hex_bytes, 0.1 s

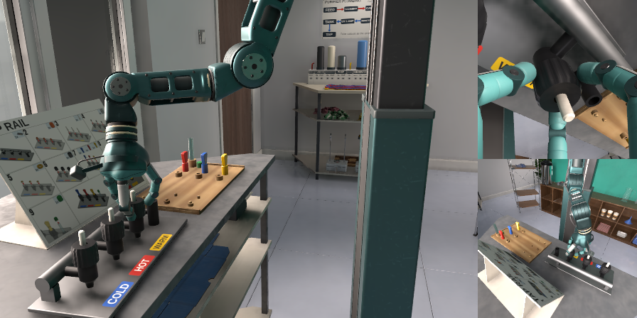R -234 342 819, -1 96 29, -3 -29 96, 45, tips 0 -31 152, 26 15 152, -27 15 152. Base. Camera 439, -1 29 96, 100 3 0

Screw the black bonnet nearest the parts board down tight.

800800800800800800AB180081180180E808800800800800800800800
